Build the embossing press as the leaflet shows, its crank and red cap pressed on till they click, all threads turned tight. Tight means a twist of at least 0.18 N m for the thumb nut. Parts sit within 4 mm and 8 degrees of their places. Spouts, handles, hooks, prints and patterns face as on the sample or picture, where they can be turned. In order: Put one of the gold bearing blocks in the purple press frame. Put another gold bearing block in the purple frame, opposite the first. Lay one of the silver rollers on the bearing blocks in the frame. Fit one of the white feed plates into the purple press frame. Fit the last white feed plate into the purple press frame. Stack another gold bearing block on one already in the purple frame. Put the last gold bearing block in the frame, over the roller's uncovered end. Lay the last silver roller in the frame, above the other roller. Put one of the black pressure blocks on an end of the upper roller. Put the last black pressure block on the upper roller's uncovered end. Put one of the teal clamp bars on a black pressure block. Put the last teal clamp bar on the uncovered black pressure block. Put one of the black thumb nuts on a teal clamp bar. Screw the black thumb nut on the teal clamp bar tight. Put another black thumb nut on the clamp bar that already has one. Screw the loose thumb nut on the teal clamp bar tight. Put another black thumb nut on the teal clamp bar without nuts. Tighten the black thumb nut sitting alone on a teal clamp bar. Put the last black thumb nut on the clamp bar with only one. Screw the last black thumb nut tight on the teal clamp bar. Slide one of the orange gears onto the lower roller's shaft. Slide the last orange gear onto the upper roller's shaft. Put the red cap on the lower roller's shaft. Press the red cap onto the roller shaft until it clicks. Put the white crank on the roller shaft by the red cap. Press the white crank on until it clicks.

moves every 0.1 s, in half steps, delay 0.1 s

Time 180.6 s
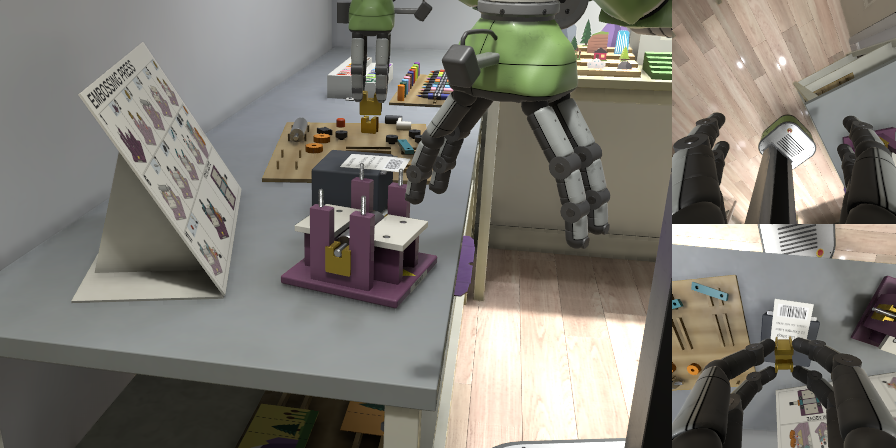C521 R513556546500600501488501401017t518484646i518517647m482517647r482483647e582521563 L535550401500600500425500566126t518574647i518426647m482426647r482574647e588511451

R485490393498512499500
R485490393498512499500
R487490394497514501500
R487492394497514501500
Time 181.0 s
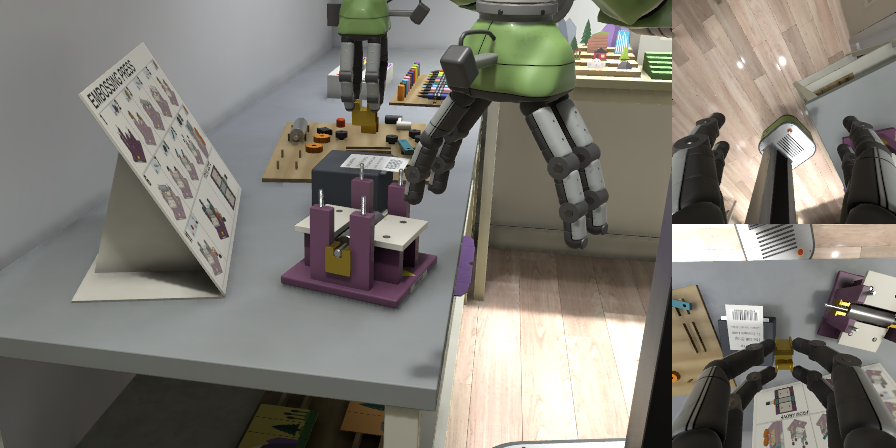C521 R509554519501600501477501403017t518484646i518517647m482517647r482483647e574519554 L534550401500600500425500566126t518574647i518426647m482426647r482574647e588511451

R485496393497512501500
R485498393497512501500
R485500393499512502500
R485502393499512502500
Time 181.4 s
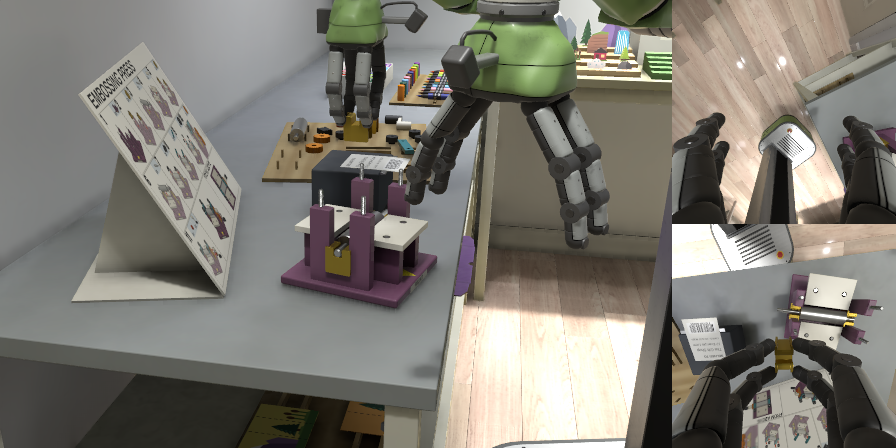C521 R506555495501600502468502405017t518484646i518517647m482517647r482483647e564518541 L534550401500600500425500566126t518574647i518426647m482426647r482574647e588511451

R487504394496514502500
R485506397496514502500
R486510407497512501500
R490516424497508501500
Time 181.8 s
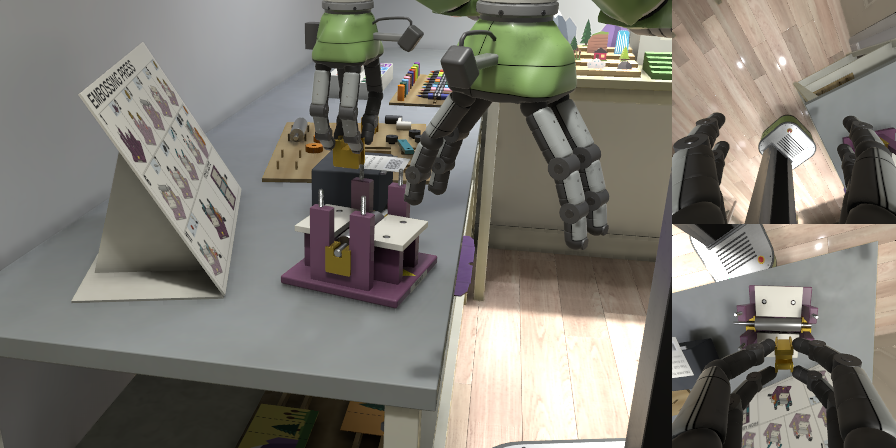C521 R503557476501600502460502409018t518484646i518517647m482517647r482483647e557514526 L534550401500600500425500566126t518574647i518426647m482426647r482574647e588511452

R494530452496506502500
R497538477
R499532495
R499522502
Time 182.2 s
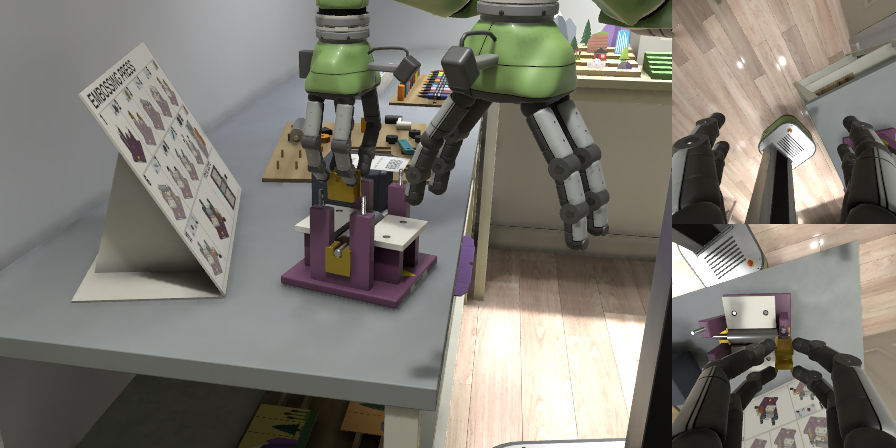C521 R502565468501600501457501410017t518484646i518517647m482517647r482483647e556512522 L534550401500600500425500566126t518574647i518426647m482426647r482574647e588511452

R500510504
hold
hold
hold
hold
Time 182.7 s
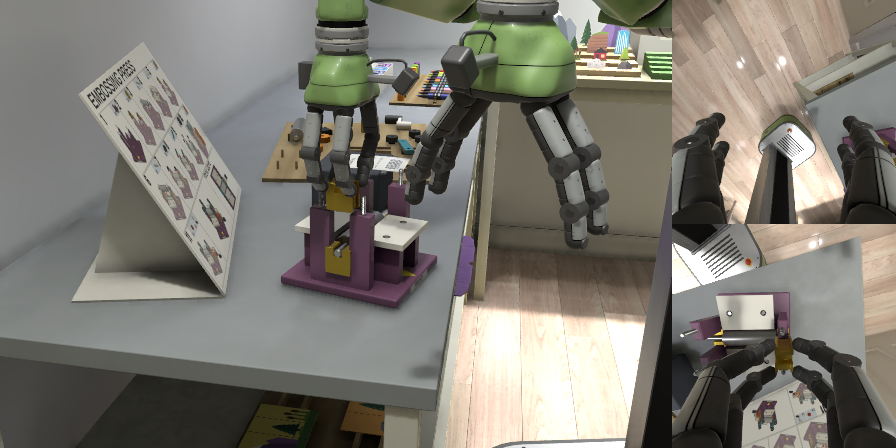C521 R502566468500600500457500410017t518484646i518517647m482517647r482483647e556513523 L534550401500600500425500566126t518574647i518426647m482426647r482574647e588511452

R502496504
R501496505
hold
hold
hold
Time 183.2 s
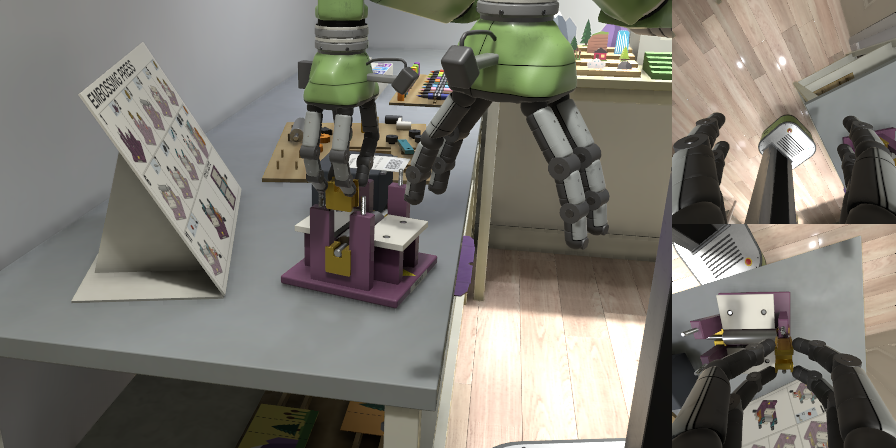C521 R502566468500600500457500410017t518484646i518517647m482517647r482483647e556513523 L534550401500600500425500566126t518574647i518426647m482426647r482574647e588511452

hold
R502498504497498501500
hold
R502500504497500501500
R503504502
R503512502
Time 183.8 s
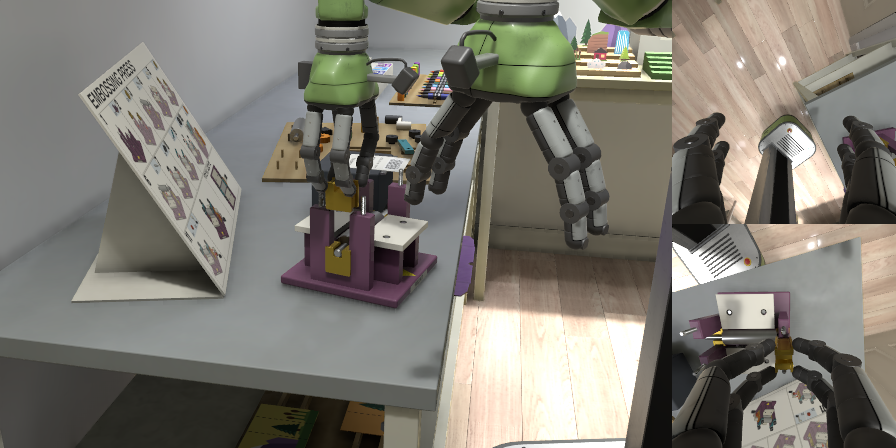C521 R502567469500600498458498409017t518484646i518517647m482517647r482483647e557514524 L534550401500600500425500566126t518574647i518426647m482426647r482574647e588511452

R502522501
R503534502
R503540502
R502538504
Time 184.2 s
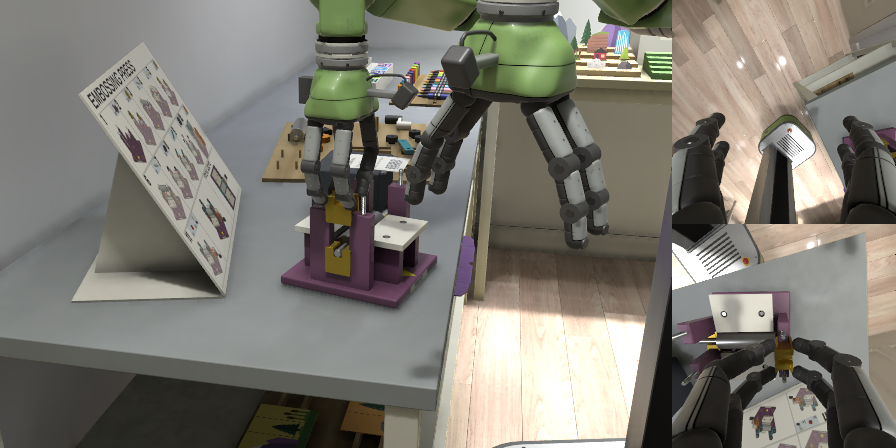C521 R502574469500600498458499409018t518484646i518517647m482517647r482483647e557515524 L534550401500600500425500566126t518574647i518426647m482426647r482574647e588511452

R501526503
R503514502
R503504502
hold
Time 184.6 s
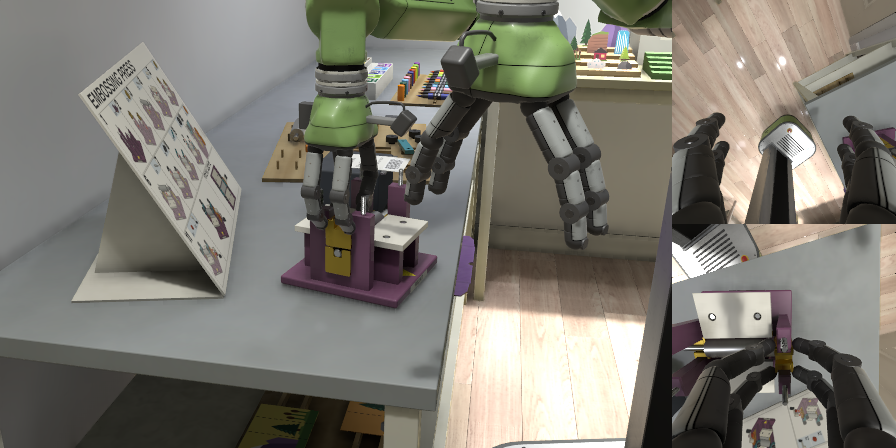C521 R502579469500600498458499409018t518484646i518517647m482517647r482483647e557515524 L534550401500600500425500566126t518574647i518426647m482426647r482574647e588511452

hold
Rt500500501i500499500m500500499r500501500
Rt500500499i500499500m500499500r500501500
Rt500499500i500501500m500501500r500499500
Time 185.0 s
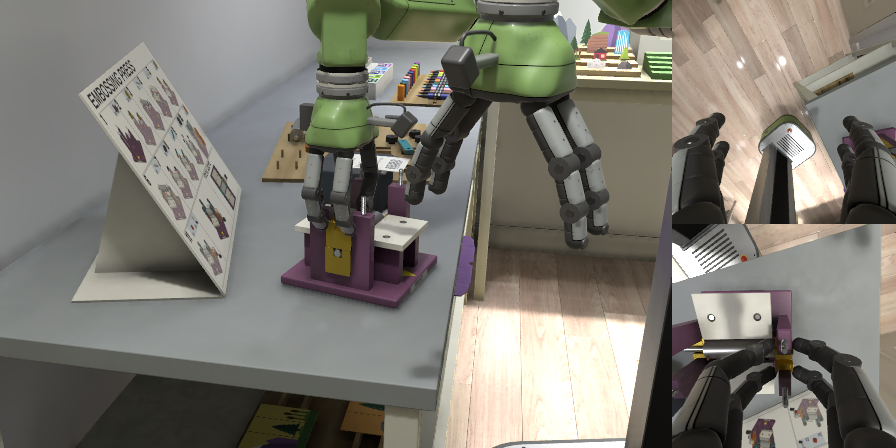C521 R502579469500600498458498409019t518483646i518518648m482518647r482483647e557516524 L534550401500600500425500566126t518574647i518426647m482426647r482574647e588511452

Rt500499499i500502499m500502500r500498499
Rt500498500i500502500m500502500r500498500
Rt500497500i500503500m500503500r500497500
Rt500497500i500504500m500504500r500496500
hold
Ri500502499
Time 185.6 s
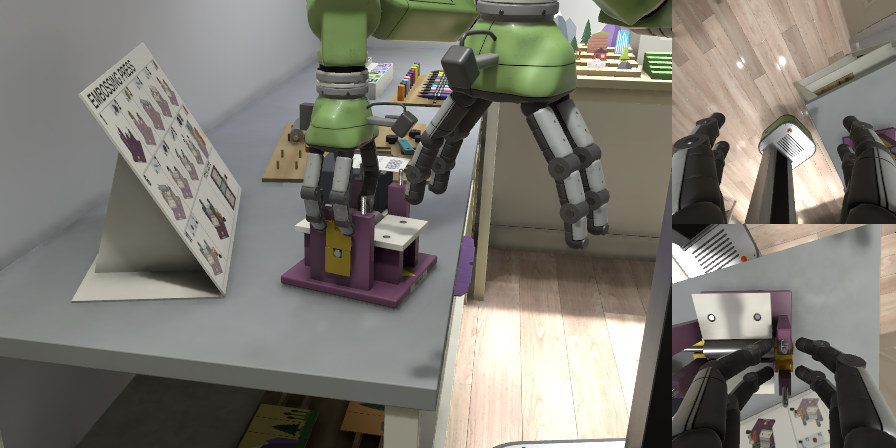C521 R502579469500600498458498409027t518479646i518522647m482522647r482478647e557516524 L534550401500600500425500566126t518574647i518426647m482426647r482574647e588511452

hold
hold
Ri500499500
Rt500499500
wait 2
R501484503t500498501i500502500m500502500r500498500
R501466503
R503444507m500501499
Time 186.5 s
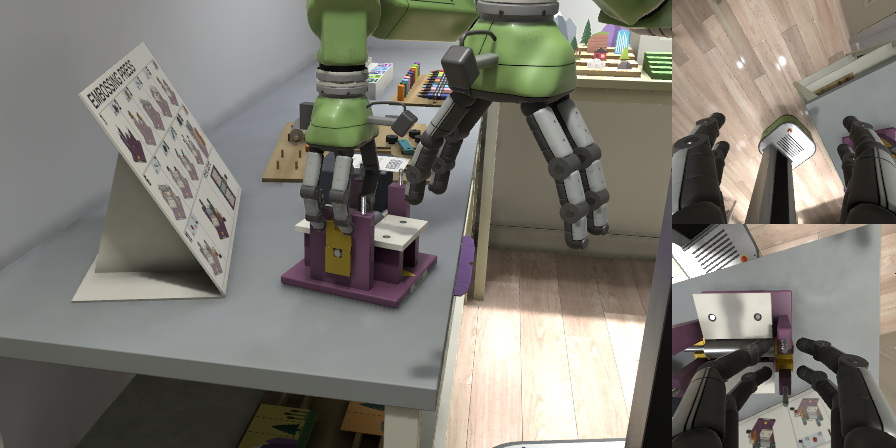C521 R502576469500600498458498409030t518477647i518523647m482523647r482477647e557515524 L534550401500600500425500566126t518574647i518426647m482426647r482574647e588511452

R505432519t500499500
R506440544
R510458569501498498500
R511476591
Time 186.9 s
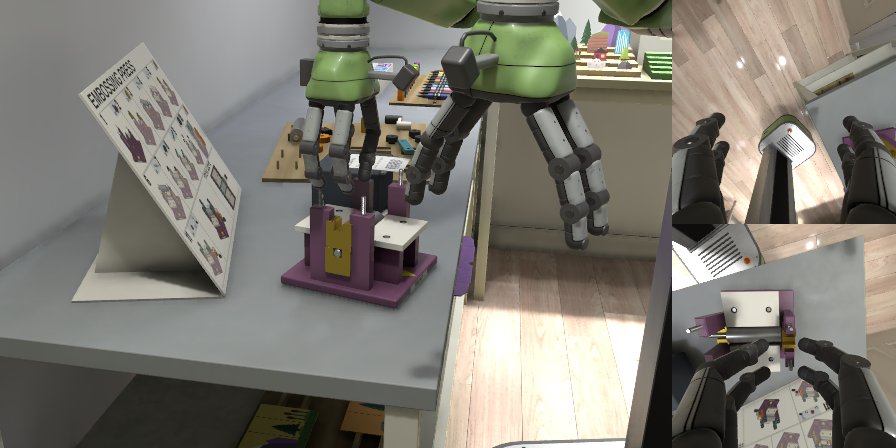C521 R503563477500600498458498409032t518476647i518524647m482524646r482476647e559518529 L534550401500600500425500566126t518574647i518426647m482426647r482574647e588511452

R510486604
R509492608503498499500
R512494608
R512496608
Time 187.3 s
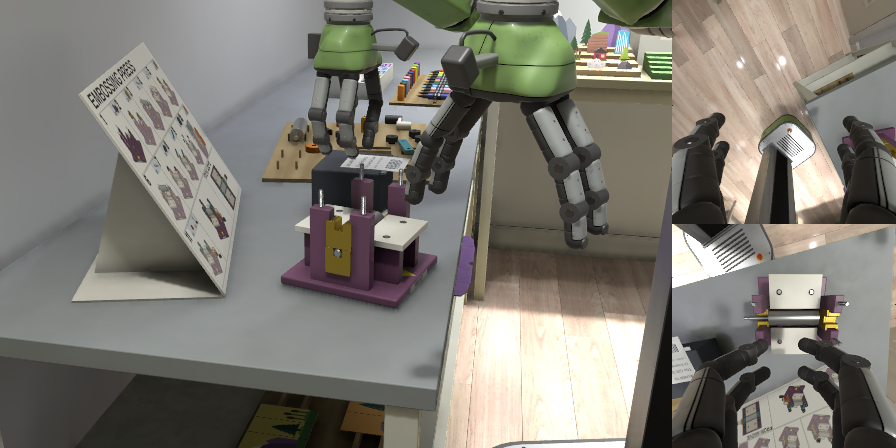C521 R505561499500600498459498409032t518475647i518524647m482524646r482476647e564525542 L534550401500600500425500566126t518574647i518426647m482426647r482574647e588511451

R511498609501498498500
R510498607
R512500608503498499500
R511502609
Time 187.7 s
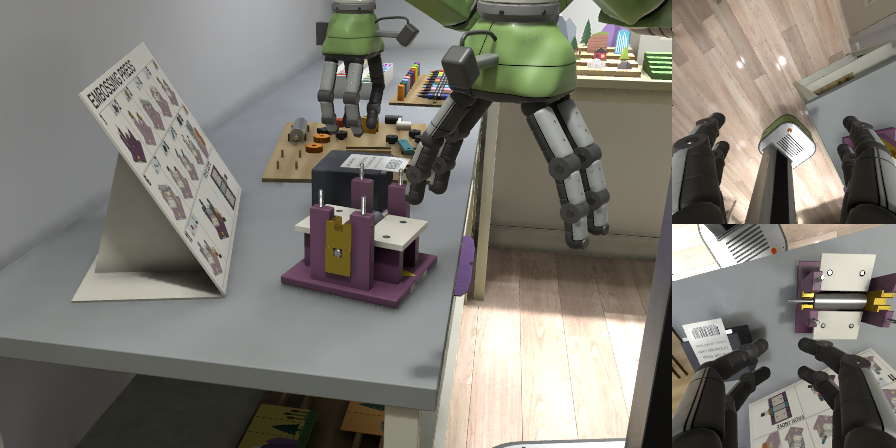C521 R506560522500600498460498408032t518475647i518524647m482524646r482476647e571526554 L534550401500600500425500566126t518574647i518426647m482426647r482574647e588511451

R511502609503498499500
R511504609
R512506608503498499500
R512508608
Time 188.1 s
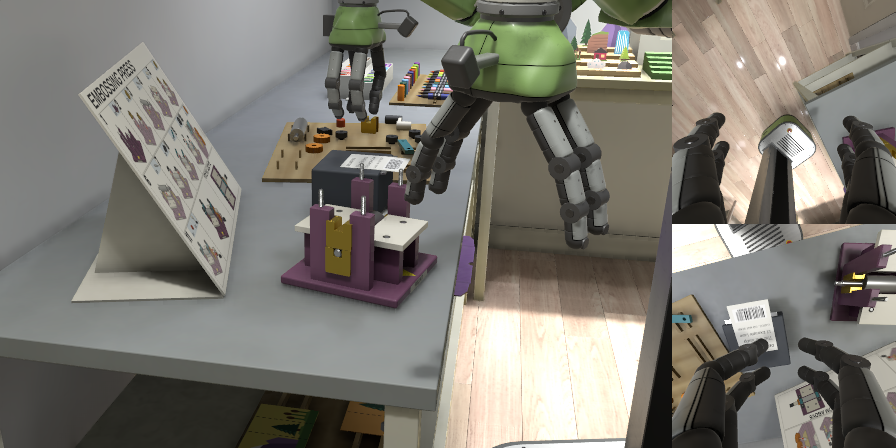C521 R508561542500600498461498408032t518475647i518524647m482524646r482476647e578526563 L534550401500600500425500566126t518574647i518426647m482426647r482574647e588511451

R511510609503498499500
R511512609
R510512607
R511510605503498499500
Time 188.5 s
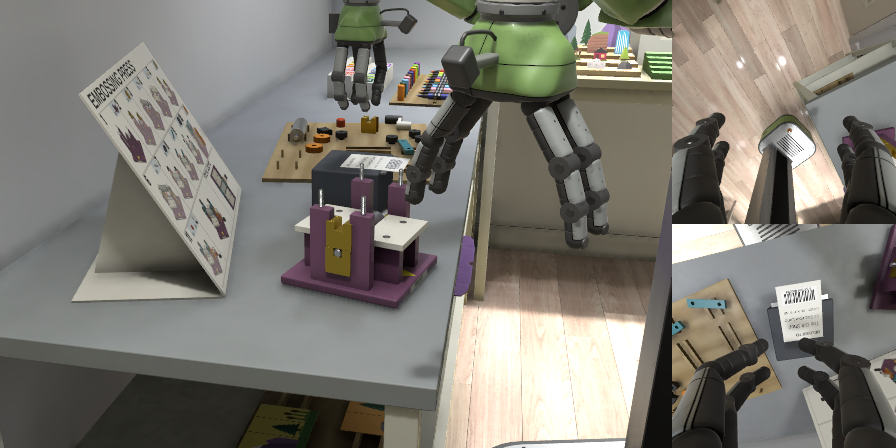C521 R510563566500600498462498407032t518475647i518524647m482524646r482476647e582527569 L534550401500600500425500566126t518574647i518426647m482426647r482574647e588511451

R513510606
R512508608503498499500
R510508607
R511510605
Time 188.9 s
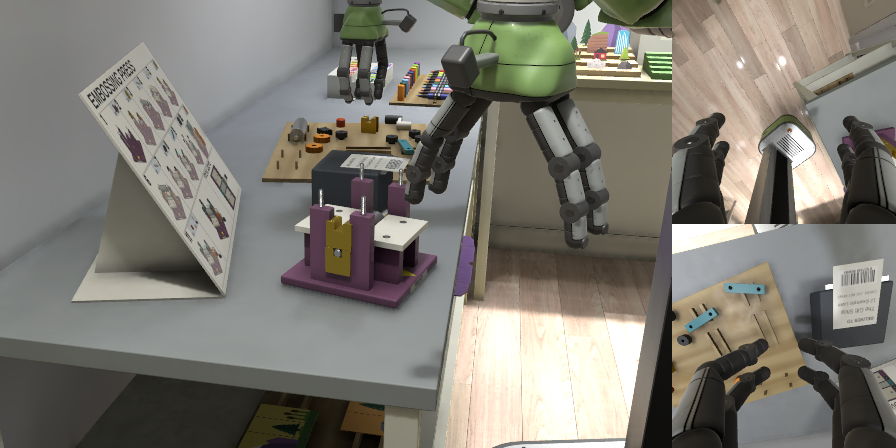C521 R512565589500600499464499407032t518475647i518524647m482524646r482476647e583527573 L534550401500600500425500566126t518574647i518426647m482426647r482574647e588511451

R510510607502498501500
R510510607
R511508605503498499500
R512512603
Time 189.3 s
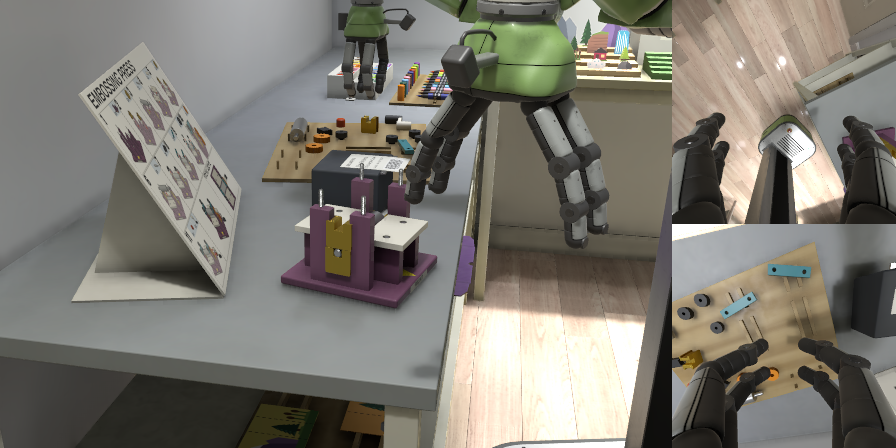C521 R514567615500600499465499406032t518475647i518524647m482524646r482476647e579526580 L534550401500600500425500566126t518574647i518426647m482426647r482574647e588511451

R510516604502498501500
R509524601502498501500
R510534599
R510540599502498501500
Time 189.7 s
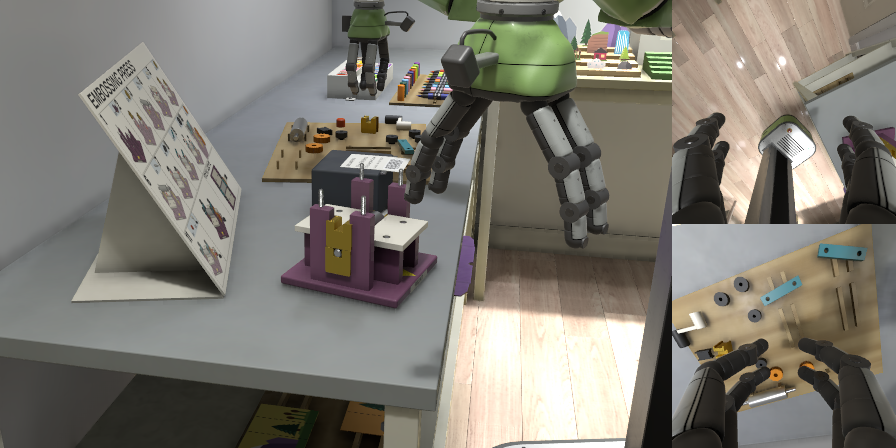C521 R516572634501600499466499406032t518475647i518524647m482524646r482476647e574526590 L534550401500600500425500566126t518574647i518426647m482426647r482574647e588511451

R511540598
R510540592
R509536585
R507526562504498500500
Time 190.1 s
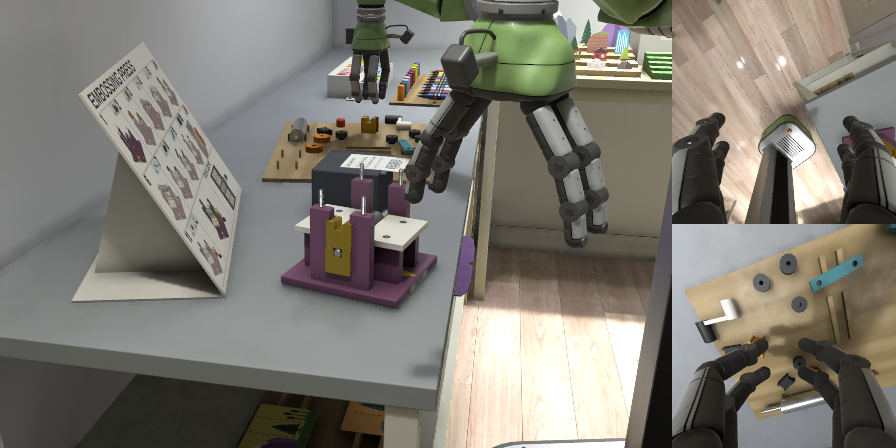C521 R518581655501600499467499406032t518475647i518524647m482524646r482476647e570524602 L534549401500600500425500566126t518574647i518426647m482426647r482574647e588511451

R503516537
R501506514502500501500
hold
hold
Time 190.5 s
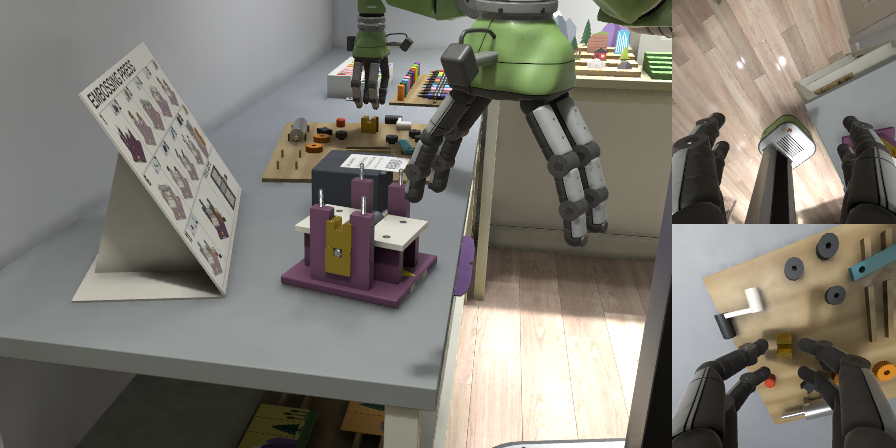C521 R518584663501600500468500405032t518475647i518524647m482524646r482476647e569522605 L534549401500600500425500566126t518574647i518426647m482426647r482574647e588511451

hold
hold
hold
R502500497
hold
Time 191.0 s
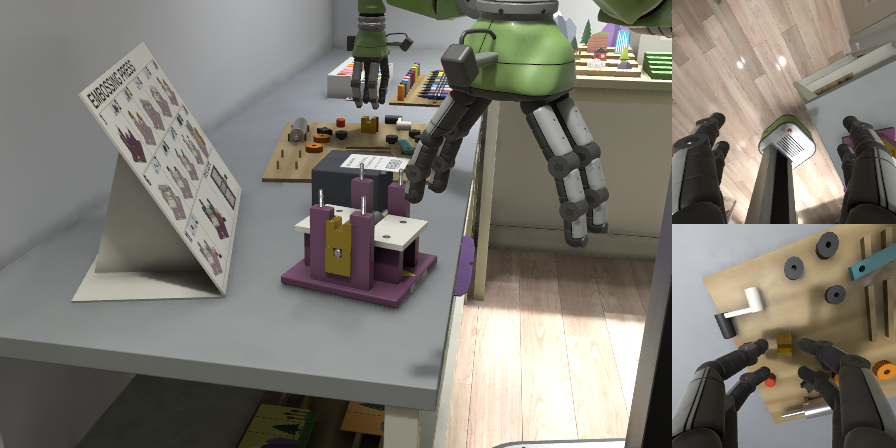C521 R518584662500600500467500405032t518475647i518524647m482524646r482476647e569523605 L534549401500600500425500566126t518574647i518426647m482426647r482574647e588511451

R502498497
hold
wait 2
R503504499
R502510501
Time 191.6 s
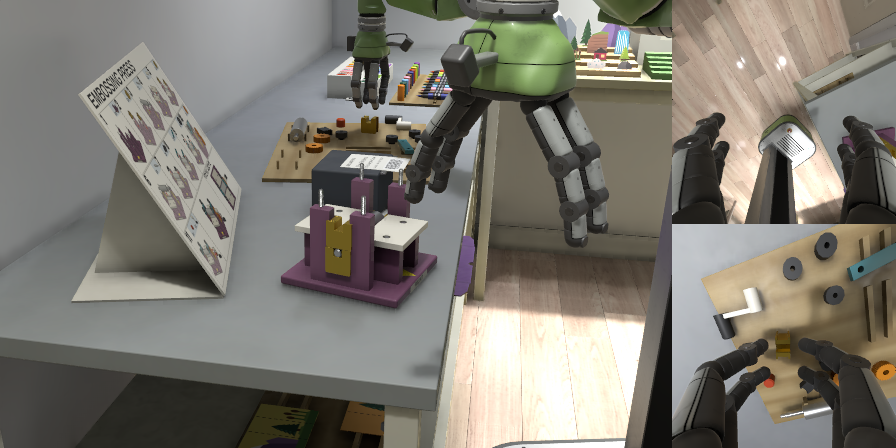C521 R518584662500600500467500405032t518475647i518524647m482524646r482476647e569523605 L534549401500600500425500566126t518574647i518426647m482426647r482574647e588511451

R502520501
R502526501
R502528501
R503524499
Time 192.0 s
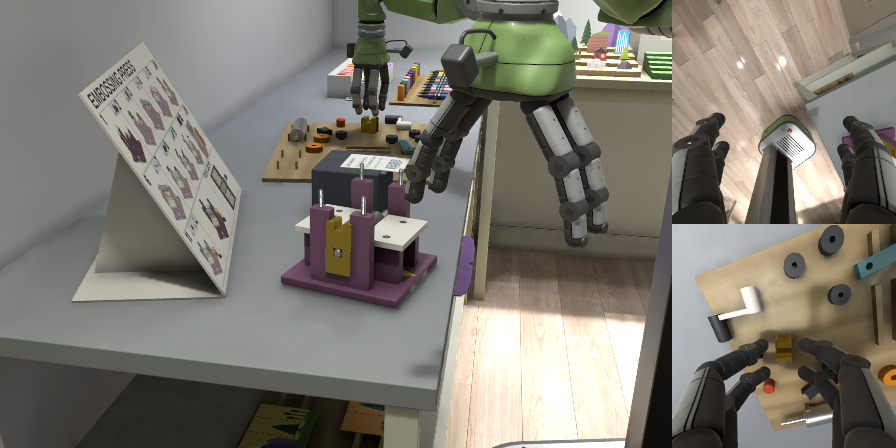C521 R518589662501600500467500405032t518475647i518524647m482524646r482476647e569523605 L534549401500600500425500566126t518574647i518426647m482426647r482574647e588511451

R503516499
R501508498
hold
hold
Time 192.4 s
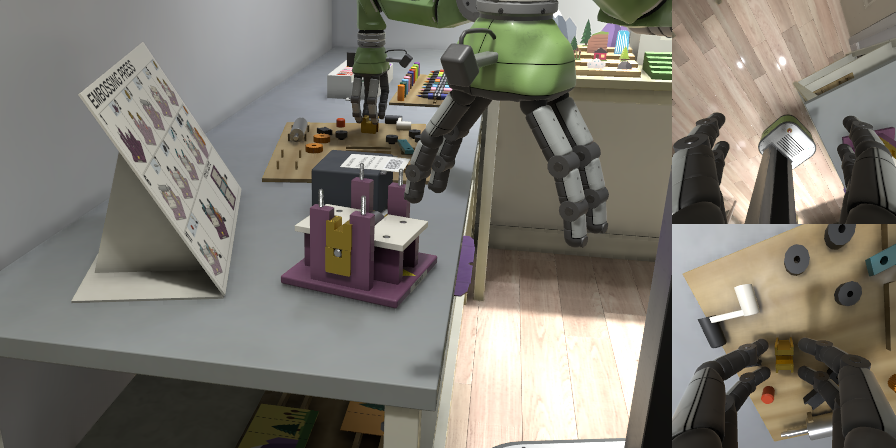C521 R518593662500600500467500405032t518475647i518524647m482524646r482476647e569524605 L534549401500600500425500566126t518574647i518426647m482426647r482574647e588511451

hold
Rt500508500i500496500m500496501r500505500
hold
Ri500496500r500505500
Ri500495500m500495500r500505500
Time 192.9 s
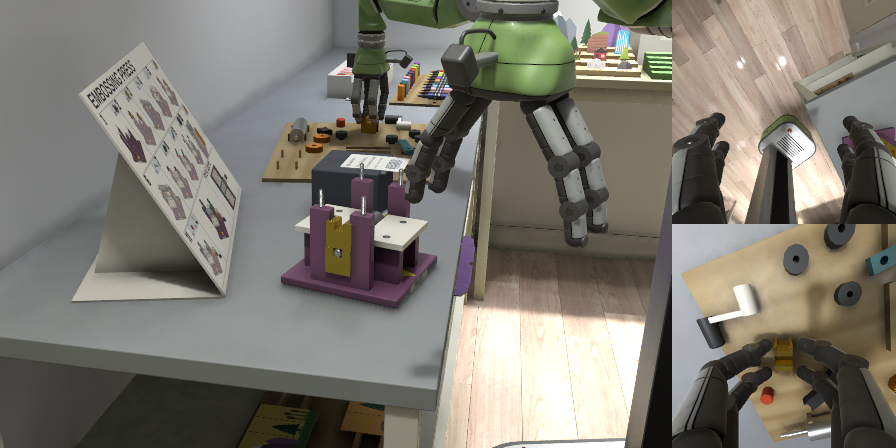C521 R518593662500600500467500405023t518482647i518521647m482521647r482479647e569524605 L534549401500600500425500566126t518574647i518426647m482426647r482574647e588511451

hold
hold
Ri500497499r500503499
Rt500502499i500495499m500497499r500504499
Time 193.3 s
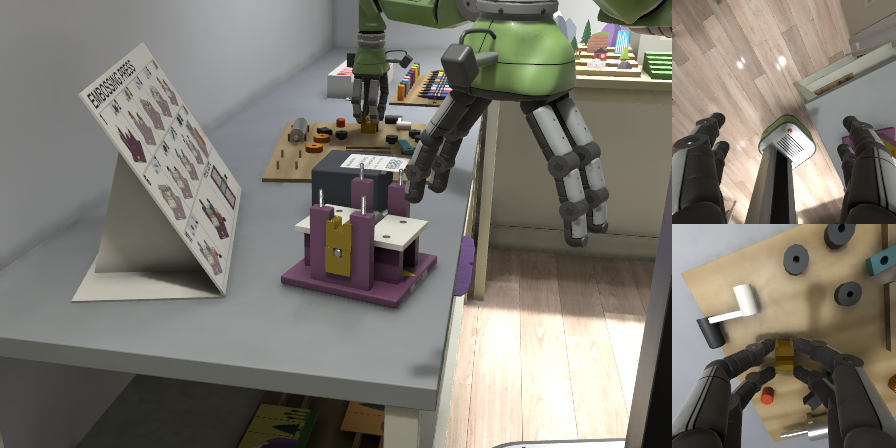C521 R518593662500600500467500405019t518483647i518518647m482518647r482482647e569524605 L534549401500600500425500566126t518574647i518426647m482426647r482574647e588511451

Ri500494499m500496498r500506498
Rt500503498m500495498r500506498
Rm500494498r500507498
Rt500504499m500494498
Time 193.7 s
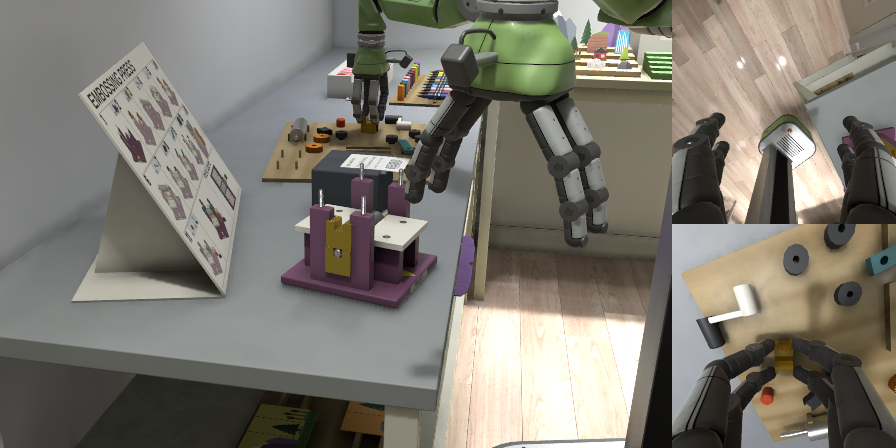C521 R518593662500600500467500405017t518483646i518516647m482517647r482483647e569524605 L534549401500600500425500566126t518574647i518426647m482426647r482574647e588511451

R503496499
R503484499
R501466498
R500444488
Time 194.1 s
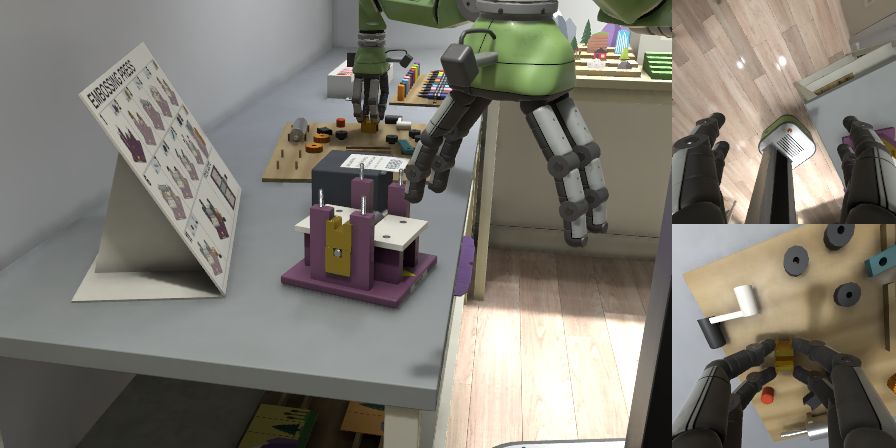C521 R518590662500600500467500405017t518484647i518517647m482517647r482483647e569524605 L534549401500600500425500566126t518574647i518426647m482426647r482574647e588511451

R502430473
R501430447
R500438423500502500500
R499444408
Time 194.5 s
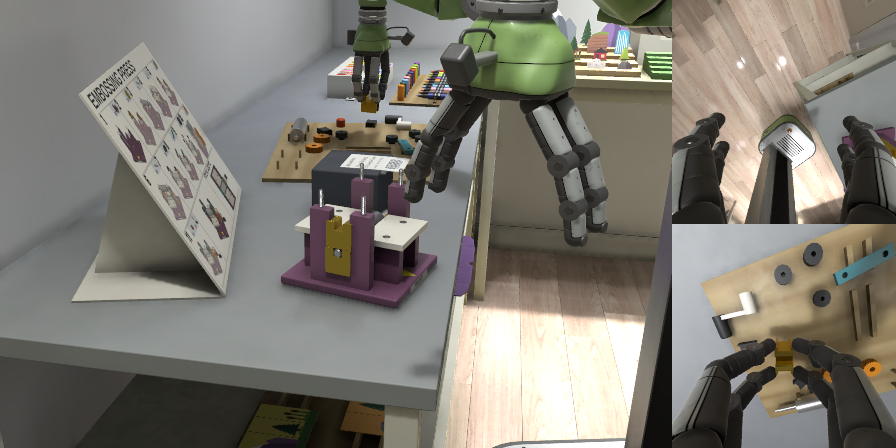C521 R518576652500600501467501406017t518484647i518517647m482517647r482483647e572525598 L534549401500600500425500566126t518574647i518426647m482426647r482574647e588511451

R498448403498502499500
R499452401
R499456401498502499500
R500464400
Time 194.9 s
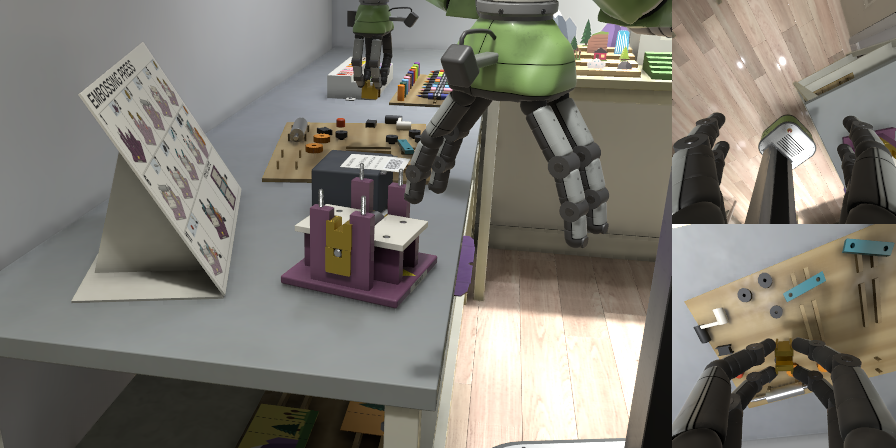C521 R517565631500600501465501406017t518484647i518517647m482517647r482483647e577525586 L534550401500600500425500566126t518574647i518426647m482426647r482574647e588511451

R498472398497502498500
R499482397
R499488397498502499500
R499490397498502499500
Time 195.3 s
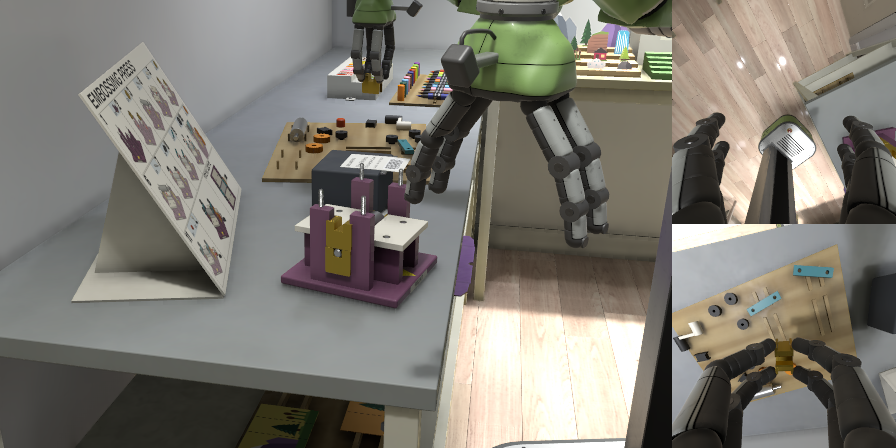C521 R517561612500600501464501407017t518484647i518517647m482517647r482483647e582525577 L534550401500600500425500566126t518574647i518426647m482426647r482574647e588511451

R499490397498502499500
R501492398498502499500
R502492396497502501500
R499490397497502501500
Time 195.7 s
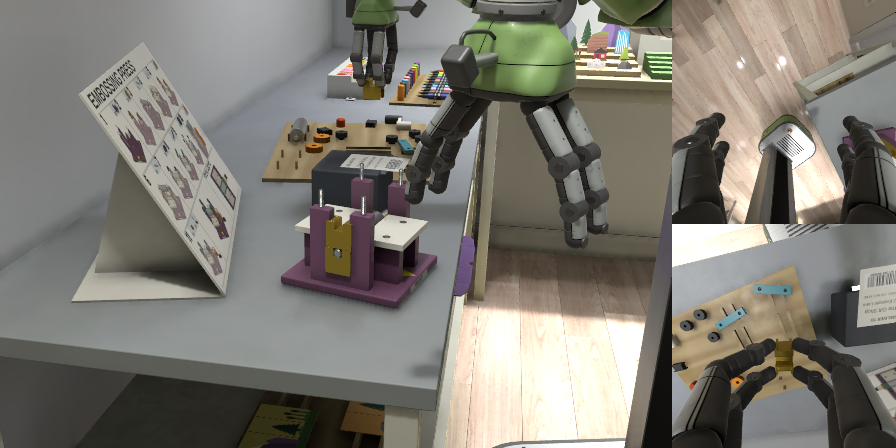C521 R517559589501600501463501407017t518484647i518517647m482517647r482483647e587524571 L534550401500600500425500566126t518574647i518426647m482426647r482574647e588511451

R499492397498502499500
R499492397498502499500
R499490397497502501500
R499490397497502501500
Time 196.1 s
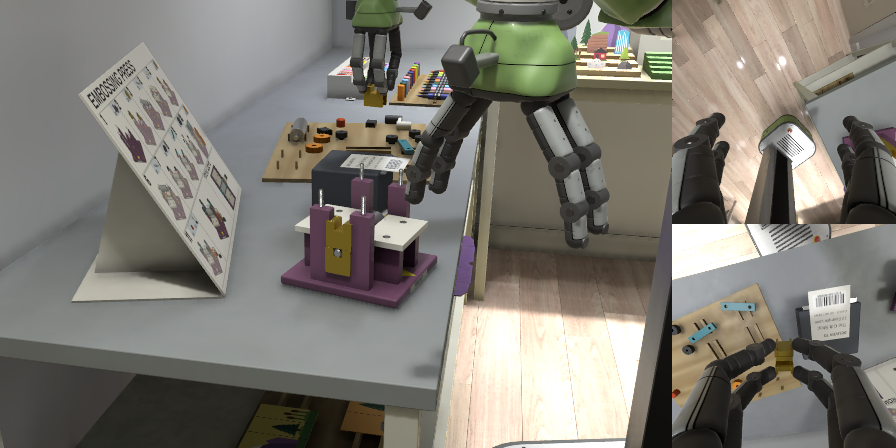C521 R516557564501600501461501408017t518484647i518517647m482517647r482483647e588522567 L534550401500600500425500566126t518574647i518426647m482426647r482574647e588511451

R501492398498502499500
R501490398498502499500
R499490397497502501500
R499492397497502501500
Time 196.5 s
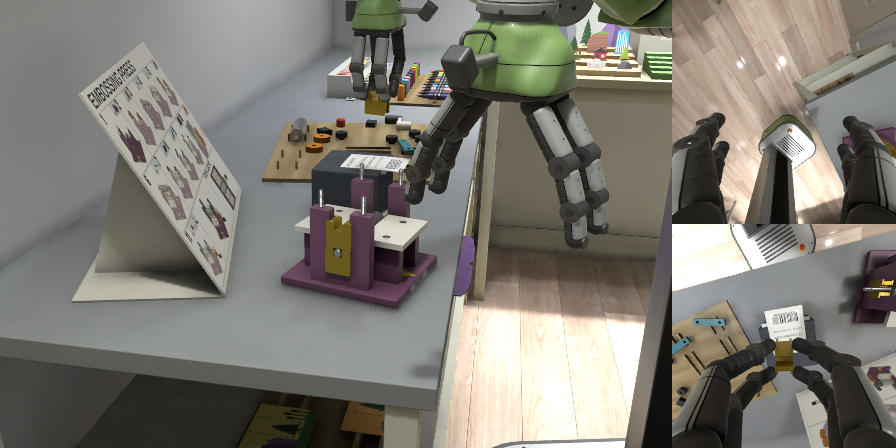C521 R516555541501600501459501409017t518484647i518517647m482517647r482483647e584520563 L534550401500600500425500566126t518574647i518426647m482426647r482574647e588511451

R501496398
R500500400498502499500
R498502398
R499504397497502501500
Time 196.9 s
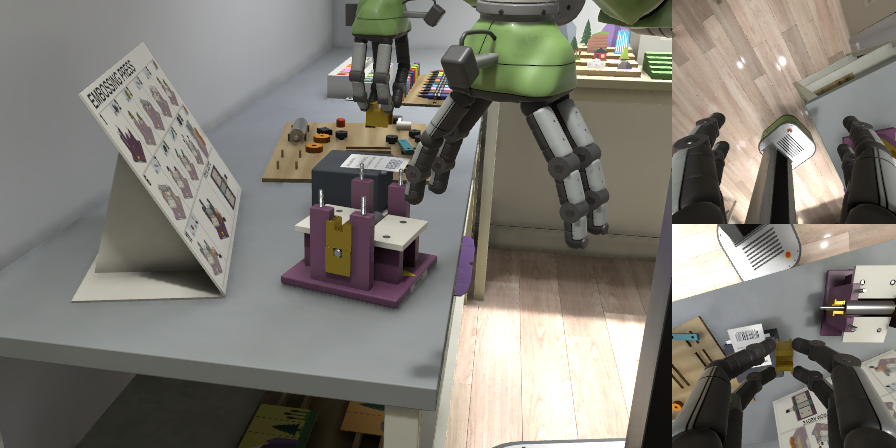C521 R516555519502600501458501409017t518484647i518517647m482517647r482483647e577520554 L534550401500600500425500566126t518574647i518426647m482426647r482574647e588511451

R500508400497504501500
R500514411
R499520427
R500530453
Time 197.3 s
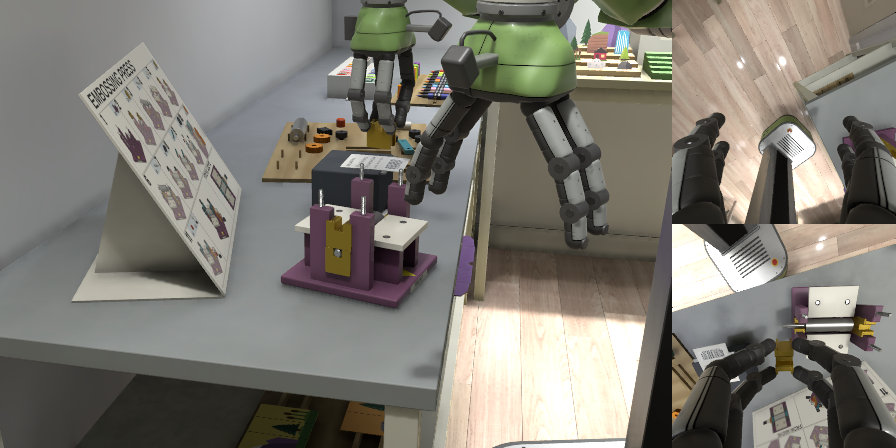C521 R516559499502600501456501410017t518484647i518517647m482517647r482483647e571522544 L534550401500600500425500566126t518574647i518426647m482426647r482574647e588511451

R501536479
R503532495
R502522501
hold
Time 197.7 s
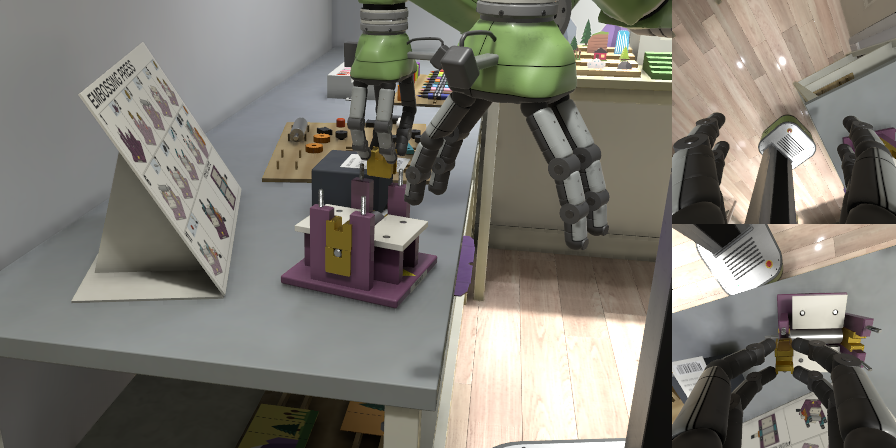C521 R516566495502600500457501410017t518484647i518517647m482517647r482483647e571527543 L534550401500600500425500566126t518574647i518426647m482426647r482574647e588511452

hold
Re508462510
hold
Re508462510
